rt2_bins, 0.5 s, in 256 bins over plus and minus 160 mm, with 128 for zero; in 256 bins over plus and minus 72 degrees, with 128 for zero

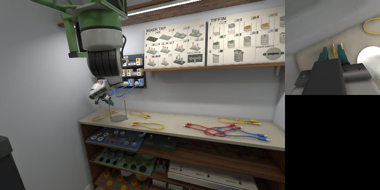R 922 423 87, 56 -16 -81, -27 -96 1, 33. Base. Camera -94 -295 476, 90 34 -26, 34 -94 -7

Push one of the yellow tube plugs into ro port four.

0 129 126 112 128 127 128 165 128 128 128
